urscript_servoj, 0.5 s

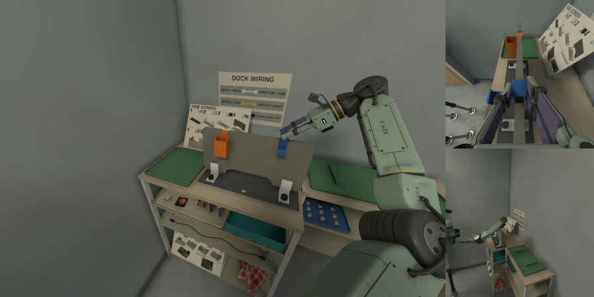R joints 60 97 -55 58 -52 104 -57, 775 -168 1131, 20 75 -64, 97 -26 -1, 24. Torso joints 611. Base. Head 7 30. Camera 246 10 1365, 86 10 -51, 11 -99 0
servoj([1.0522, 1.6980, -0.9533, 1.0059, -0.9137, 1.8116, -0.9964])
rq_move(204)
set_torso([0.611])
set_base([0.000, 0.000, 0.0000])
set_head([0.1142, 0.5308])

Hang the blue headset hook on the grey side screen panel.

servoj([1.0667, 1.6712, -0.9589, 1.0432, -0.9212, 1.7939, -0.9965])
rq_move(233)
